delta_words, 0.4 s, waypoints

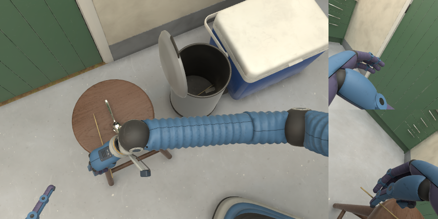R -184 927 99, -8 100 -3, -93 -9 -36, 10, tips 14 29 145, 23 55 142, 7 55 142, -9 32 68. L -329 661 13, -7 28 96, 100 3 6, 116, tips 15 27 139, 23 -111 142, 6 -111 142, -11 -111 137. Camera 1395, 0 95 30, 100 0 0

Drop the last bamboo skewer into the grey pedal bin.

R right 3 down 13 near 8 tipleft 1 open 4t501498500i500502500m500502500r500500502 L down 1
